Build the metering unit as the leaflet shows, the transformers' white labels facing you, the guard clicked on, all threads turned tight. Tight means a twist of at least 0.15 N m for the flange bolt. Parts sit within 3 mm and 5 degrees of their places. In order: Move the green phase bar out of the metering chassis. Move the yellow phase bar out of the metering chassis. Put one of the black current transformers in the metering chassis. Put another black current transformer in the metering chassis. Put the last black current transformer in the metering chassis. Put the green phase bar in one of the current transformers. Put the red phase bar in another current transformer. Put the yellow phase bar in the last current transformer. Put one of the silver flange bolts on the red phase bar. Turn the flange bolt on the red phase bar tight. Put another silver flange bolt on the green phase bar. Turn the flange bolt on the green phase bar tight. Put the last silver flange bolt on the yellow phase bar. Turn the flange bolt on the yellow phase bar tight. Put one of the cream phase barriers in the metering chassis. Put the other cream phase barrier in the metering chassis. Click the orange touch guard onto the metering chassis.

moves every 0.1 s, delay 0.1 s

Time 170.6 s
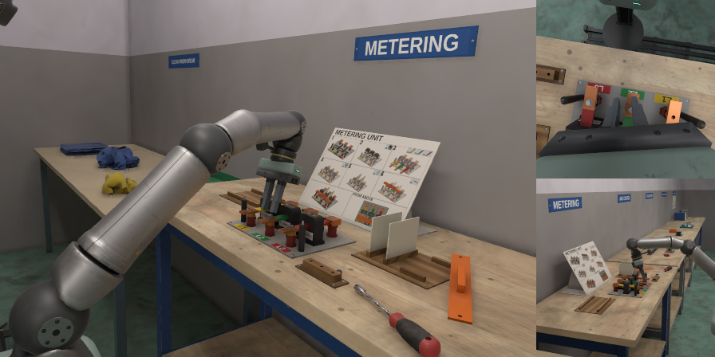C512 R504574515484595472412499547020e470524451

R504500503506448499500
R504500503506447500500
R503501504506447501500
R502500504506448503500
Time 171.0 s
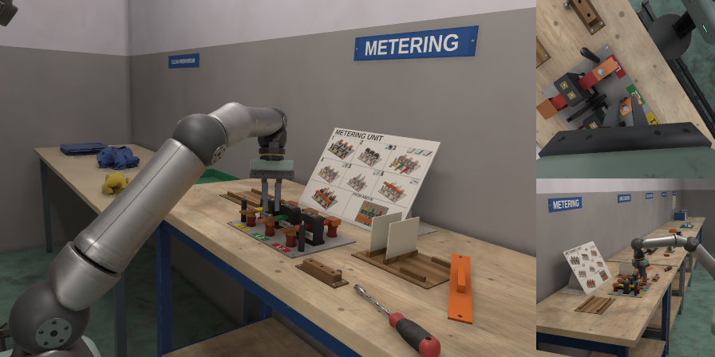C512 R506574516507597478405500469020e468519444

R502501505505448504500e506494478
R501501505504447504500e510498479
R500501505503447505500e512502482
R499501504502448506500e514506485
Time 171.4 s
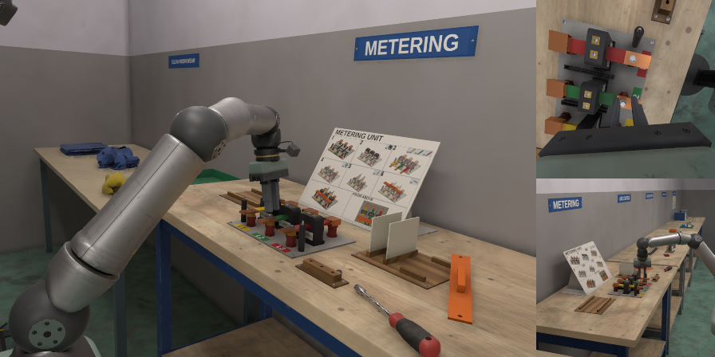C512 R506574519513599494457500410020e472518435

R498501503501448507500e517511489
R499502503500449506500
R499502502499454505500
R498502502498462504500
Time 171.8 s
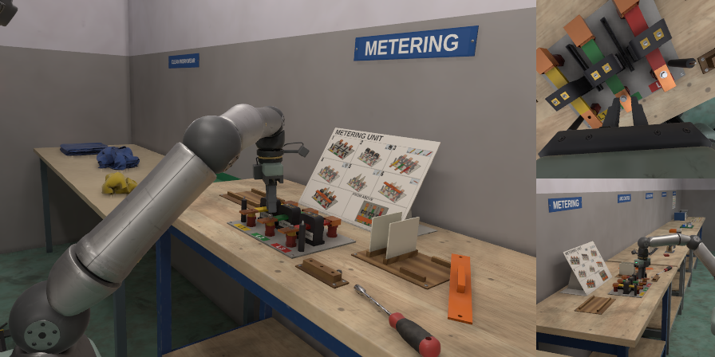C512 R506575520506600501525500403020e477521432

R500504502498473503500
R500506501499483502500
R499509500500492501500
R500510500
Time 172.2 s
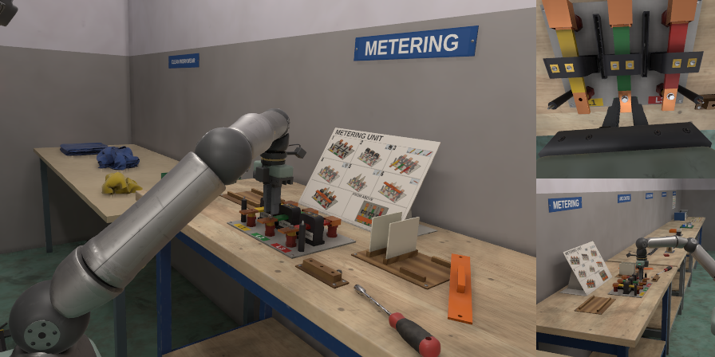C512 R505577520500600500565500424020e482526433

R501507500
hold
hold
hold
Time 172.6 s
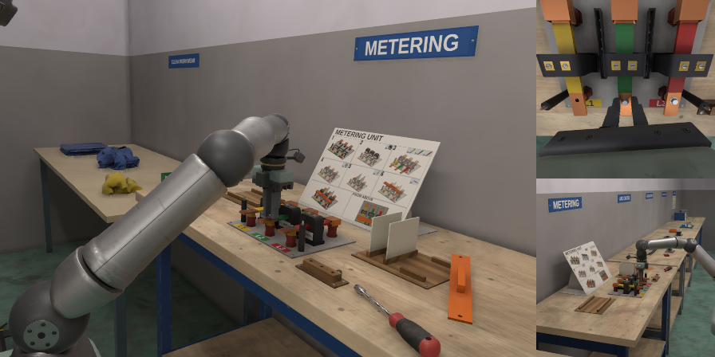C512 R505579520500600500565500424020e482526433

R500500500500500500481
R500499500500502500500
R500500500499516500500e499499501
R500500500499531500500
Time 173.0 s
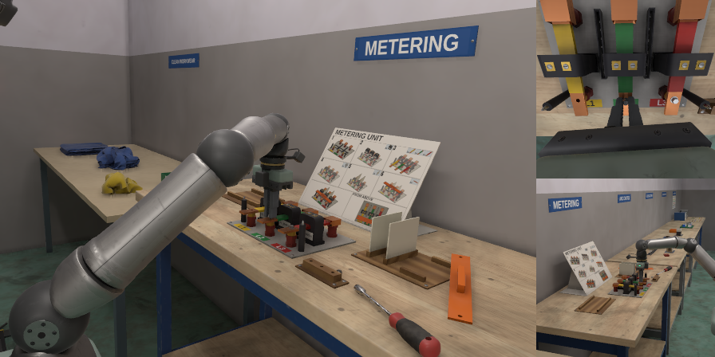C512 R505579521500600500557500418009e482526433

R500500500500543500500
R500500499500552500500
R501500499500555500500
R501500499500555500500e489492504
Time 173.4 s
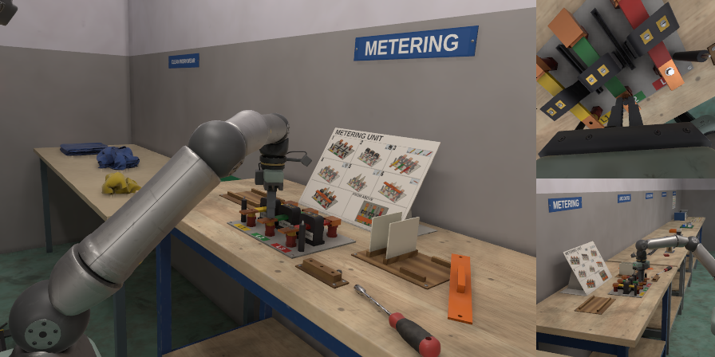C512 R505579521500600500497500400009e478523434

R500500499500555500500
R500500499500556500500
R500500499499556500500
R500500499499555500500
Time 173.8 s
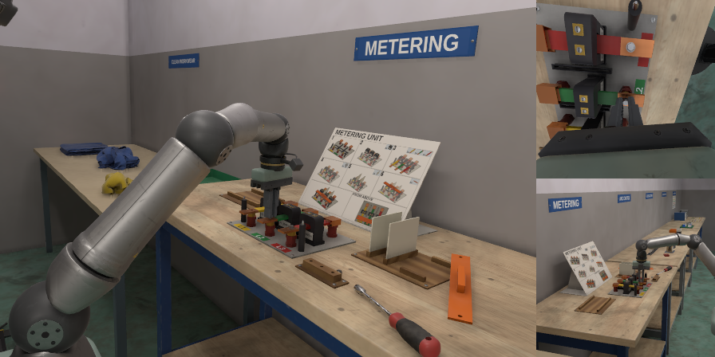C512 R505579521500600500416500445009e471518437

R500500499499555500500e490494505
R500500499500556500500
R500500499500555500500
R500500499499555501500
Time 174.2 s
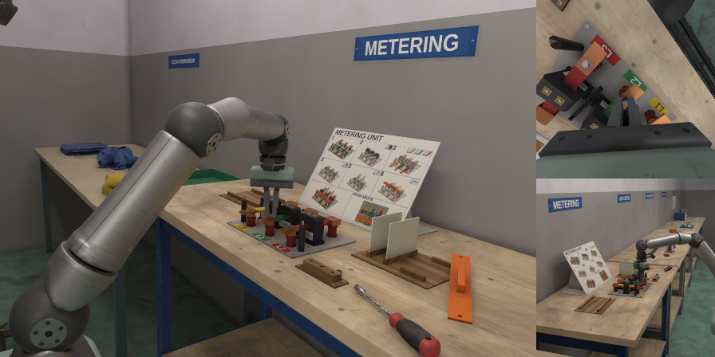C512 R505579521500600501403500526009e466515439

R500500499500556501500
R500500499500556500500
R500500499499555500500e492498505
R500500499499555500500
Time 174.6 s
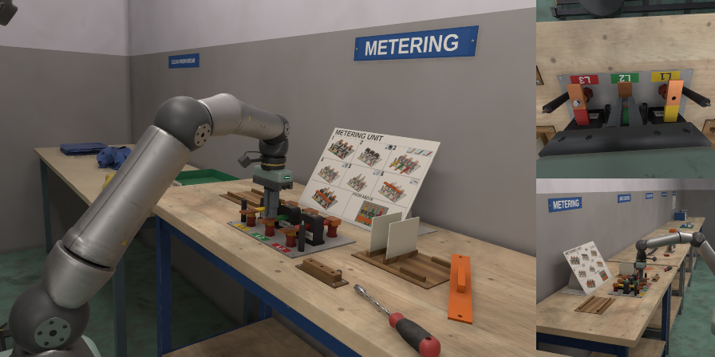C512 R505579521500600500456500590009e462513441

R500500499500555500500
R500500499500555500500
R500500499500556500500
R500500500500556500500
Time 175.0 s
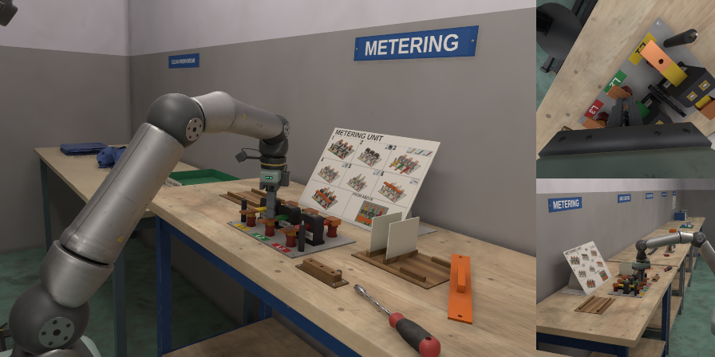C512 R505579521500600500528500596009e458512443

R500500500500555500500
R500500500500554500500e495499504
R500500500500548500500
R500500500500538500500
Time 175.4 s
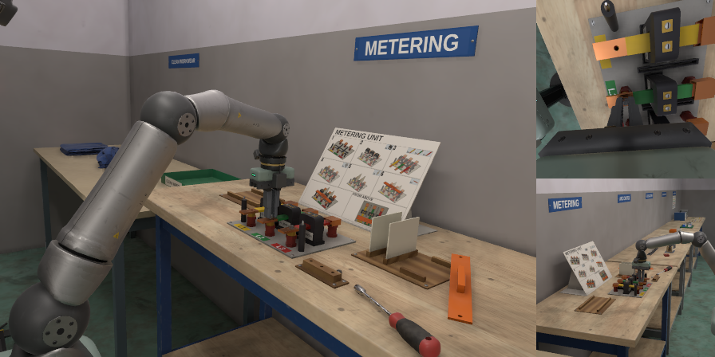C512 R505579521500600500593500537009e454511446

R500500500500522500500
R500500500500507500510
R500500500500501500508
R500500500500497500500
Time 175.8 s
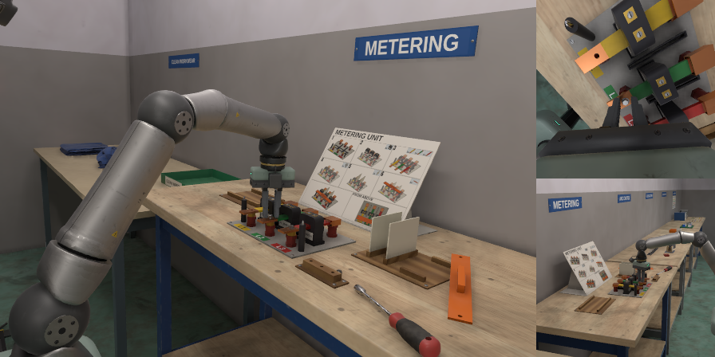C512 R505579520500600500598500518019e453511447

R500500500500484500500
R500500500500469500500
R500500500500456500500
R500500500500448500500
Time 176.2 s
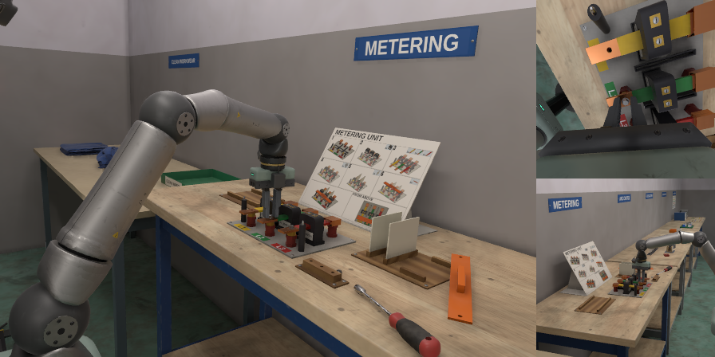C512 R505579521500600500587500549017e454511446

R500500500500445500500
R500500500500445500500
R500500500500445500500e512503493
R500501500499444500500
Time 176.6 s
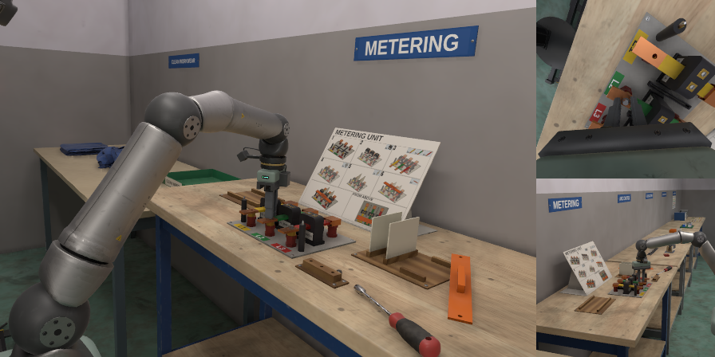C512 R505579521500600500522500598017e457512444

R500500499499445500500
R500500500500445500500
R500500500500445500500
R500500500500444500500
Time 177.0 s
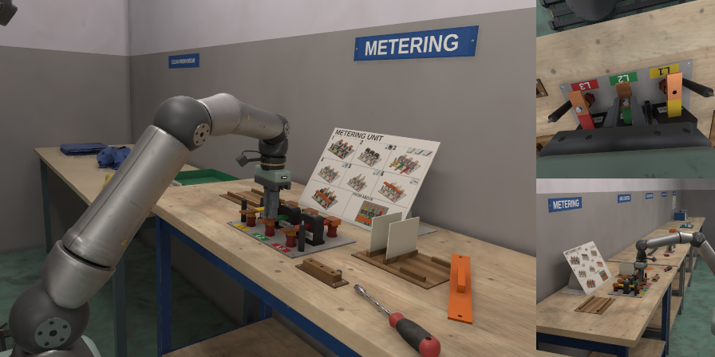C512 R505579520500600500442500581017e462513441

R500500500500444500500e513506493
R500500500500445500500
R500500500500445500500
R499500500500445500500
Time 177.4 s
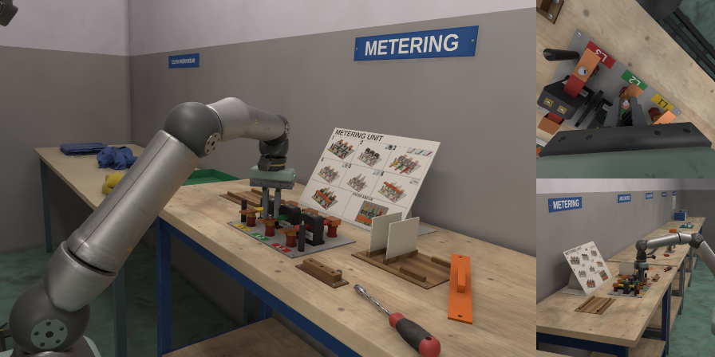C512 R505579520500600500400500499017e468516438

R500501500500445500500
R501500500500445500500e514509495
R500500500500444500500
R501501500500445500500
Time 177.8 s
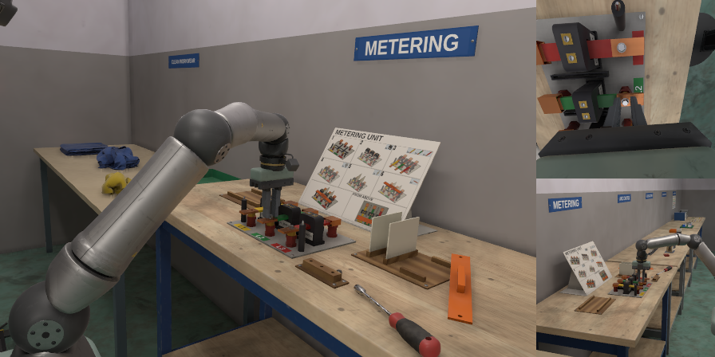C512 R505579521500600500435500424017e473519436

R499500500500445500500
R500500500500445500500
R500500500500445500500e515511496
R500500500500446500500
